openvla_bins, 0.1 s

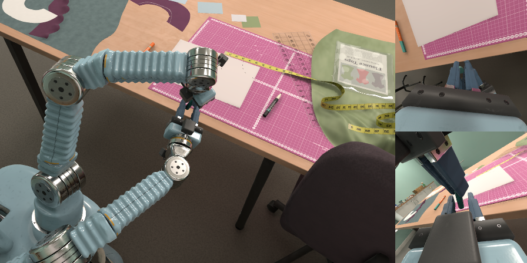R -23 -76 1015, 17 -82 55, 89 37 27, 33. L -9 -94 986, -8 22 97, 58 80 -13, 13. Camera 1608, 7 -58 -81

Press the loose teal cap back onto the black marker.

128 128 128 128 128 128 0 128 128 128 128 128 128 1
